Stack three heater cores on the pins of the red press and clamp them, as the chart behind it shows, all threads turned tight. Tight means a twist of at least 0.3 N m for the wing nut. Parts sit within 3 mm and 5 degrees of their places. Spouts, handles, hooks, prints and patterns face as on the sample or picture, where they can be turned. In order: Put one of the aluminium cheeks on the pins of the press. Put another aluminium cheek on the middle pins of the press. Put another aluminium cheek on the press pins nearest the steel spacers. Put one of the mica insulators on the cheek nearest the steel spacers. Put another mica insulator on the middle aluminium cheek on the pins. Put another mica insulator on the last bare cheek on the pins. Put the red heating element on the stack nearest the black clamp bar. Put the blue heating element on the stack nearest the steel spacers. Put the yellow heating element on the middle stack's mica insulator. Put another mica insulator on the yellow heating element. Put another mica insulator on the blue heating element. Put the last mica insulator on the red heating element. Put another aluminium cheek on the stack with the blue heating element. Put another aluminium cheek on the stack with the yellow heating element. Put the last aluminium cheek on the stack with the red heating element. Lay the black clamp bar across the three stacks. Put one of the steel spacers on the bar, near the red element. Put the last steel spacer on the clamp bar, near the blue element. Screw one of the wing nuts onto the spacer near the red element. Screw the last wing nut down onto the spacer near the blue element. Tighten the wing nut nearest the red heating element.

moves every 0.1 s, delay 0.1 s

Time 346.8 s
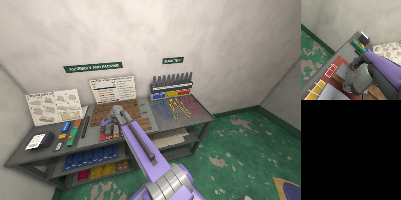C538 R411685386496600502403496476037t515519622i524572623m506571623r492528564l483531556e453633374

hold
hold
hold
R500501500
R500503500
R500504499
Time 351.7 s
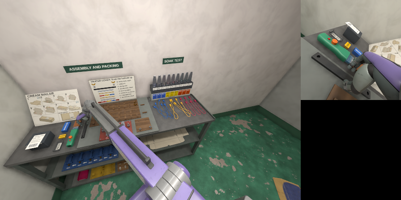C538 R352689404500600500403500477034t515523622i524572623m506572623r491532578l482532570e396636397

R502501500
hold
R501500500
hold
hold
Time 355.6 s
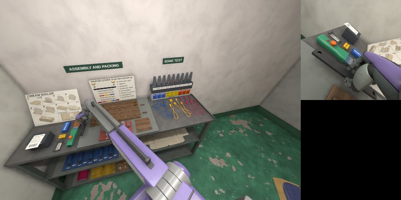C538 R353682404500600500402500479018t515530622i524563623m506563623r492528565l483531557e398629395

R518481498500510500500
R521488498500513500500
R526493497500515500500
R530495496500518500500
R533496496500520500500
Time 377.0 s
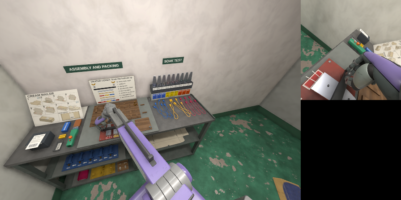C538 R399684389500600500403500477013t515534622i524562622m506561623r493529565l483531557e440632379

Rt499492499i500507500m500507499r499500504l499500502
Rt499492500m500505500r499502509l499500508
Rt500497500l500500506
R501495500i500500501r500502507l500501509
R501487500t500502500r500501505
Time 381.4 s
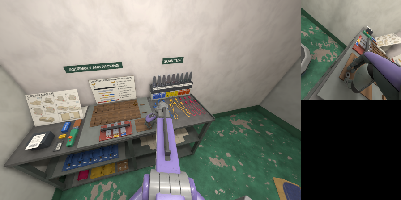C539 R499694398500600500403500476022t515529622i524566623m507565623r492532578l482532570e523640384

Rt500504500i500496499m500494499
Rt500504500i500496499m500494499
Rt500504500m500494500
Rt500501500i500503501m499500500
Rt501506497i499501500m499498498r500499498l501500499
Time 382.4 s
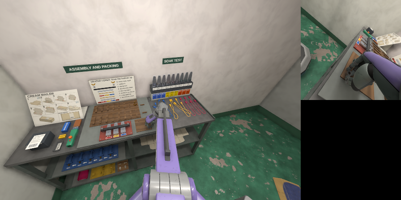C539 R499696398500600500403500476010t516535621i524562623m506558622r492531574l483531566e523642384

Rt499505499m500496499r500499496l501500497
Rt499506499i499497500r500499496l501500497
R500497499t500507498i499497499r500499496
R500492499m500496498r500500496l501500498
R498487500
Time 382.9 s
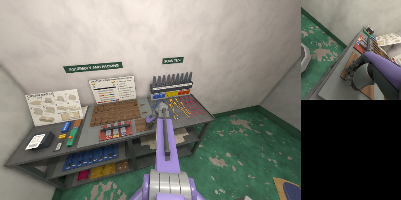C539 R499696398500600500403500476010t515535622i524561623m506557623r492529569l483531561e523642384

R495485500m500495498r500500497
R487485501r500500497l500500499
R477485501
R464485501t500508497i499496499r499500497
R454484502
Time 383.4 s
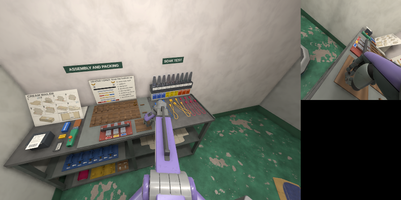C539 R494690399500600500403500476010t515535622i524561622m506557623r492529566l483531558e519636384

R448484502l501500500
R445484502r500500498
R445485502
R446485502
R450487502
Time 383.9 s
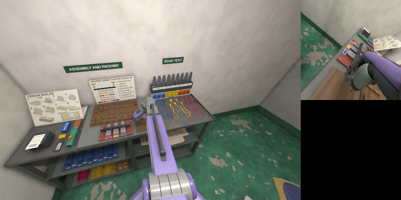C538 R472679401501600500403501476009t515535621i523561622m506557623r492529565l483530557e501627386

R457489502
R467493501
R479499501
R489503500
R496505500
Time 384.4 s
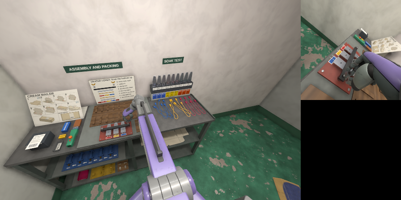C538 R453675402500600500403500477009t515535621i523561622m506557623r492529565l483530557e486624388

R499505500
R501505500
R501504500
hold
hold
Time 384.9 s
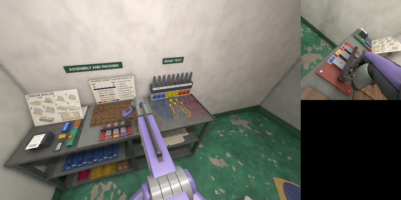C538 R452678402500600500403500477009t515535621i523561622m506557623r492529565l483530557e485626388

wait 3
R501498499
hold
Rt499507498m500495498l501500500
hold
hold
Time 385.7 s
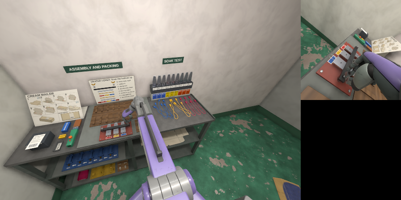C538 R452678402500600500403500477010t515535622i523561622m507557623r492529564l483530557e485626388

R500501500
R500502501
R500503501
R500503500
R500503500
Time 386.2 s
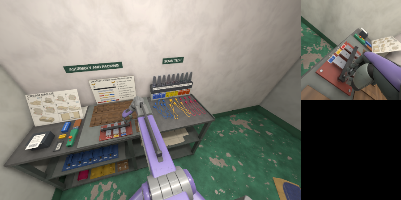C538 R452679402500600500403500477010t514534622i523561622m507557623r492529564l483530557e485627388

R500503499
R501505500
R501506499i500497500
R501507500
R500507499
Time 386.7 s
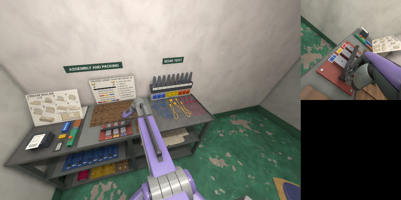C538 R452681402500600500403500477010t514535622i524561623m507557623r492529564l483530557e485629388

R500508500
R500507500
R501505500
hold
Rt501509497m499495498
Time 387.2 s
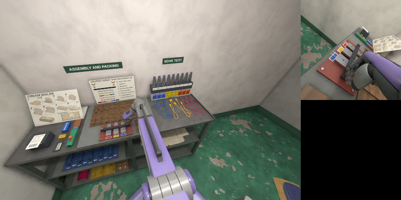C539 R449687401500600500403500476009t514535622i524561623m507556623r492529564l483530557e483635387

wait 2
R501501500
R501501501
R500501499
R500501497
R501499497
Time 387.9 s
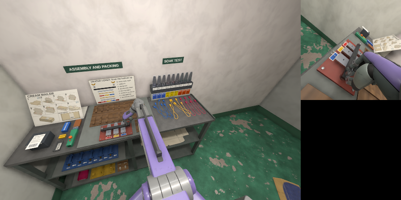C538 R452685402500600500403500477009t514535622i524561623m506556623r492529564l483530557e485632388

R502499499
R501499500
R499499501
R499499500
R501499499
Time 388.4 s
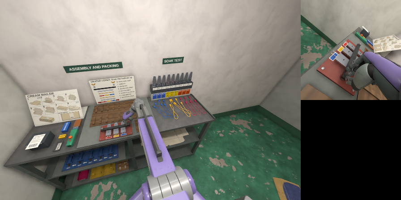C538 R452684402500600500403500477009t514535622i524561623m506556623r492529564l483530557e485632388

hold
hold
hold
R501499501t502508497
R502499501
R500499499
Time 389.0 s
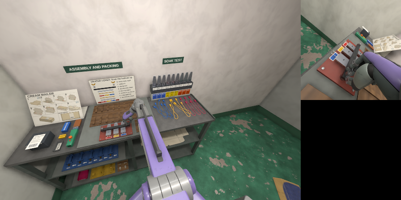C538 R452684402500600500403500477009t514535622i524561623m506556623r492529564l483530557e485632388

R499499496
R500499496t500507498i499495499
R503499498
R501499500
R498500501
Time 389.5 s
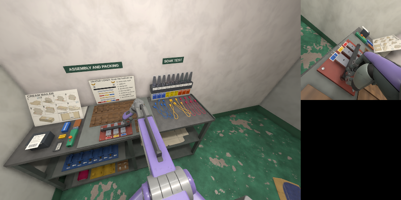C538 R452684402500600500403500477009t514535622i524560622m506556623r492529564l483530557e485632388

R499500501
R501499500
R502499499
hold
hold
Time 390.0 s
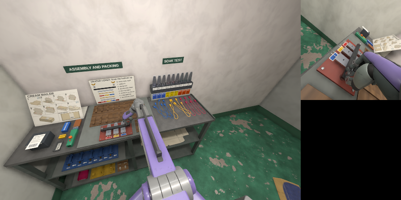C538 R452684402500600500403500477009t515534622i524560622m506556622r492529564l483530557e485632388

R501501499
hold
R501501499
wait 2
Rt500505499i499499500m500498500r500500499
Rt501500500i500501500m500500501r500500501l500500501
Rt500499500m500501500r499500500l499500500
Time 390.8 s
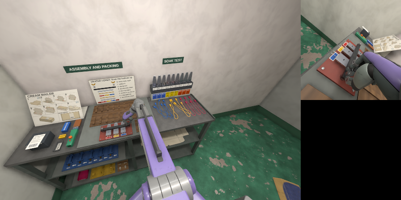C538 R452685402500600500403500477009t515534622i524561622m506555622r492529564l483530557e485632388

Rr500500499l501500500
Rt500499500i500501500m500502500r500500499l501500500
Rt500499500m500502500
Rt500495499i500505500m500507500r500500501l500500501
Rt500494500i500506500m500513501r499501505l500501505
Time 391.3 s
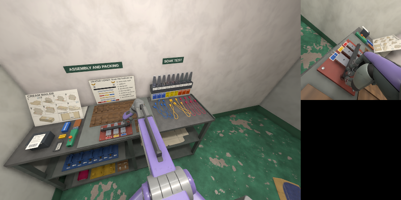C538 R452685402500600500403500477012t515532622i524562623m505556622r492528565l483530557e485632388

Rt500496500i500507500m501514501r499501506l500500507
R500500500m501512501l500501508
Rm501509501r500501503l500501504
Rr500501503l500501502
R500497500i500499500m501503501r500501503l500501502
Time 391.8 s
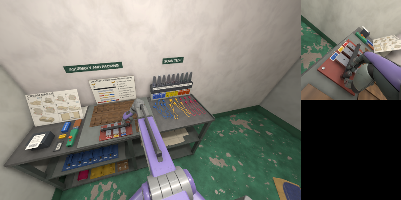C539 R450688401500600500403500476028t515527622i524570623m506571622r492530572l482531564e483635387

R500492500i500498500r500501503l500501504
R500484500i500498500m500498501r500501503l500501502
R500478499m499495500r500501503l500501502
R500475499m499495500l500501502
R501477499l500500503
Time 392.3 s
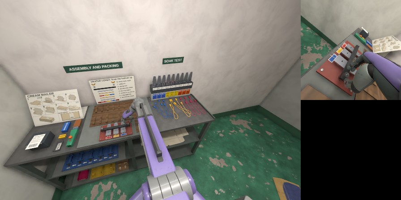C538 R452680402500600500403500477028t515527622i524568623m507571623r492531577l482532568e485628388

R501483500
R501491500
hold
R500499500
hold
hold
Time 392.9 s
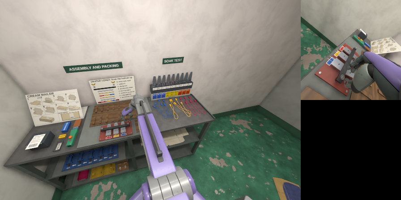C538 R452673402500600500403500477026t515527622i524568623m506568623r492532578l482532570e485622388

Rt500496501i499505501m500497498
Rt500485502i498517500m499487493
Rt500473502i497528498m499479481
Rt500470499i494528495m500474469
Rt500477498m501485476
Ri495508497m501492487
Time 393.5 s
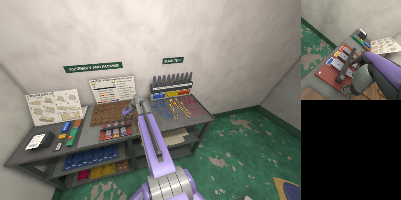C538 R452673402500600500403500477053t515502624i520595621m505546604r492532578l482532570e485622388

Rm501496493
hold
R501499501500501500500t501501500i500498501
R501500507500503500500t500505500i500495502
R501501515500507500500t500509500i500493502
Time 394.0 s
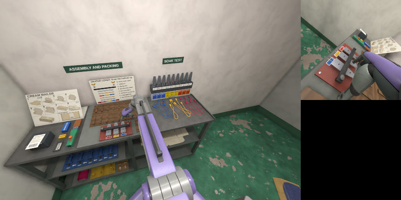C538 R452673402500600500403500477064t515490622i515602619m507536587r492532578l482532570e485622388

R501503525500512500500t500510499i500491502
R501503533500515500500t500510500i500490502
R502504540500518500500t500510500
R502504544500520500500t500511500i500494501
R502505546500522500500t500509500i500493501
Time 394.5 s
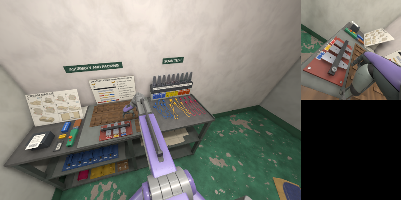C538 R452674415500600499400500496043t515505622i516589622m507536587r492532578l482532570e486623396

R502504547501522500500t500507500i499491501
R502504547501521500500t500505500i499490500
R502504546501521500500t500505500i500489500
R501505546501521500500t500505500i500491500
R502505546501522500500t500506500
